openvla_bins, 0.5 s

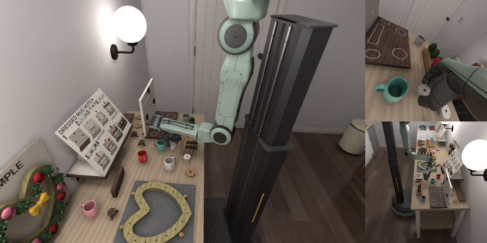R -65 135 1225, 1 82 57, 65 -44 62, 35, tips 20 28 148, 31 81 149, 8 82 150, -13 49 75. Base. Camera 896, -1 -81 -58

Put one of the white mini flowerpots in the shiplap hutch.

102 56 174 128 98 107 41 128 133 127 128 126 127 128 125 127 128 129 125 128 128 128
